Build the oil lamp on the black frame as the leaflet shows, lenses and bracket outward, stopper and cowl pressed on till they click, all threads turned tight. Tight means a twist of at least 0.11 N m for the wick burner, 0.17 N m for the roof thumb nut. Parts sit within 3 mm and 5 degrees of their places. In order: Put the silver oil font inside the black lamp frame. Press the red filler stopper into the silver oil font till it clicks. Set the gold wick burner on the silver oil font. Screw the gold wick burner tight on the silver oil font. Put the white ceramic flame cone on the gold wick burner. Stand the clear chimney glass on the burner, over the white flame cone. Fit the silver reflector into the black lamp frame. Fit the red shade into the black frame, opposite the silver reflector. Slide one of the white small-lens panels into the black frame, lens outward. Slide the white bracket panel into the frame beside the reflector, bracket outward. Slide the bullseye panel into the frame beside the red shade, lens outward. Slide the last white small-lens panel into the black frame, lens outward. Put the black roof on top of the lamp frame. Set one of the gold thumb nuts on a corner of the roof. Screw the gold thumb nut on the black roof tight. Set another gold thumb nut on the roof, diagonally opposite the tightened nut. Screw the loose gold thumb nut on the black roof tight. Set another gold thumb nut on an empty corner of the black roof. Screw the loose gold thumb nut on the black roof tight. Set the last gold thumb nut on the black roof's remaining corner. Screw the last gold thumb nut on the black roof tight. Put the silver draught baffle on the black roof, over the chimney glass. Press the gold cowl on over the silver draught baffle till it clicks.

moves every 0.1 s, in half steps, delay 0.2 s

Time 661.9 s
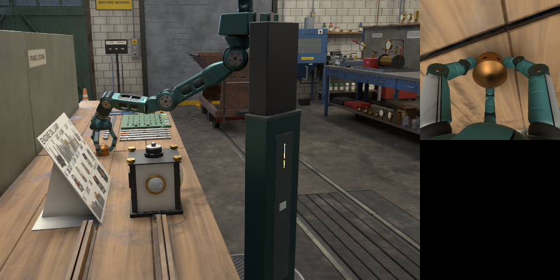C514 R372623720500600501578500438052t500465652i529517652m469518652e451564702

hold
Ri463479477
hold
R502496496
R512474477500496500500
R525452450500492500500
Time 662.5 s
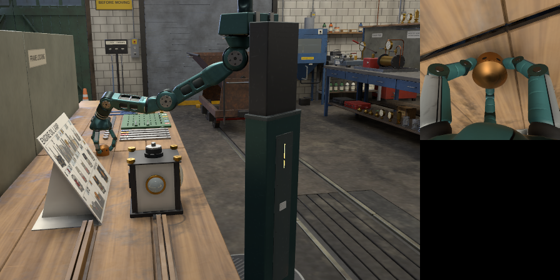C514 R372622720500600501578500438051t500466652i529517652m470517652e452564702

R540448419500486500500
R553456396500480500500
R558460386501478498500
R558460386499478497500
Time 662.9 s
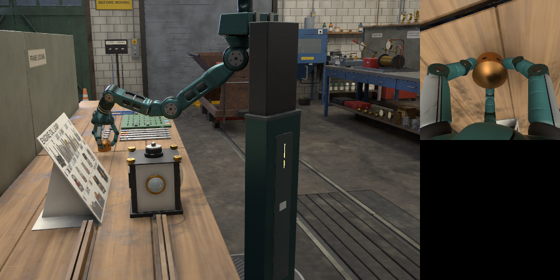C514 R382611701499600501585501447051t500466652i529517652m470517652e459575695

R558462386499478497500
R558462386499476497500
R556460385499474497500
R556460385499474497500
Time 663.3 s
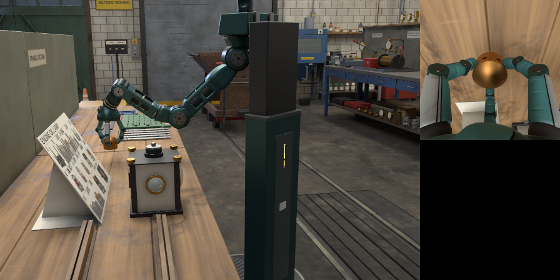C514 R393604679499600501592501461051t500466652i529517652m470517652e465581683

R556460385501472498500
R558460386501472498500
R558460386498472499500
R555460387498472499500
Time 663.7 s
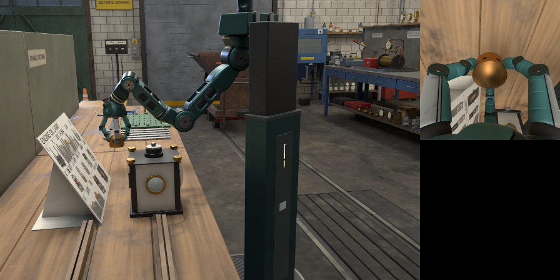C514 R406595654499600501598501480051t500466652i529517652m470517652e469581671

R557460387499472497500
R557460387499472497500
R557460387500472500500
R555460387500474500500
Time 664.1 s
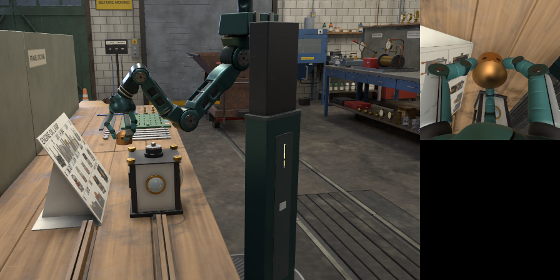C514 R419586629500600500600500502051t500466652i529517652m470517652e473577657

R555460387498474499500
R557460387498474499500
R556460389498474499500
R556460389498476499500
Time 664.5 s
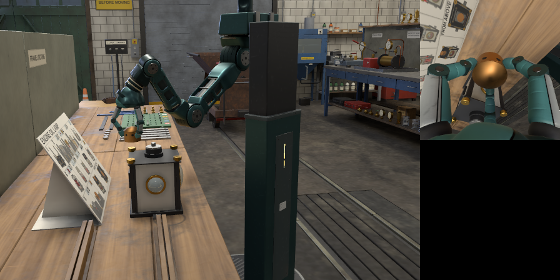C514 R433577601500600501597500524051t500466652i529517652m470517652e479569642

R556460389500476500500
R555460387500478500500
R555464391498480499500
R551472400497482501500
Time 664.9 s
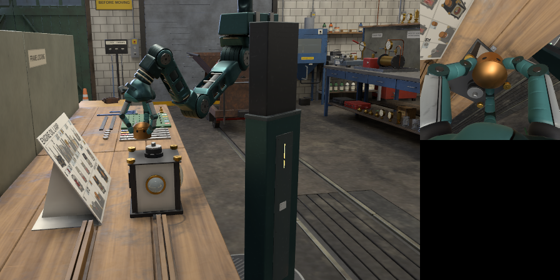C514 R445569580500600501592500539051t500466652i529517652m470517652e485556628

R537498427497486501500
R522524455498492499500
R508524482498496499500
R500508496
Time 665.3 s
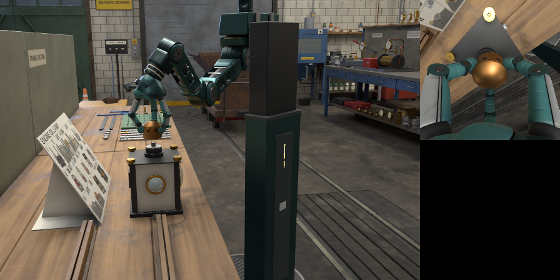C514 R454568563500600501587500549051t500466652i529517652m470517652e491547621

hold
hold
hold
hold
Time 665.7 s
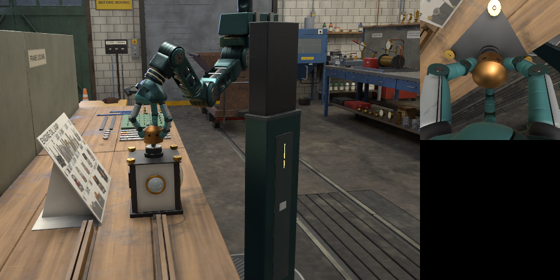C514 R454569563500600500587500549051t500466652i529517652m470517652e492548622

R500508500
R500516500i463479478m537477478
R500518500m537477478
R500514500m537477478
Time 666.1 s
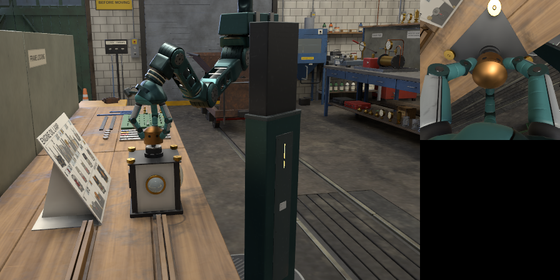C514 R454571563500600500587500549051t500466652i529517652m470517652e492549622

R500514500m537477478
R500516500m537477478
Rm537477478
Rm537477478
